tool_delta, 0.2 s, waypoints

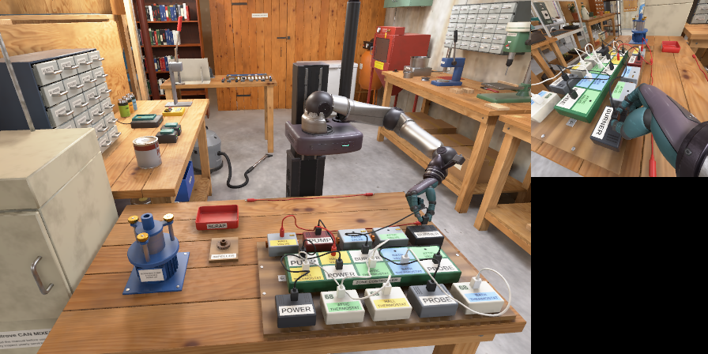R 502 578 841, 1 77 -64, -100 -5 -7, 5, tips 15 33 124, 15 61 125, 6 45 63, -10 42 56, -22 41 51. Base. Camera 670, -1 45 89, 100 1 0

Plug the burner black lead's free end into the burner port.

R499499501499501502495t501514495i502488495m500499501r500500500l501499501 B500500500
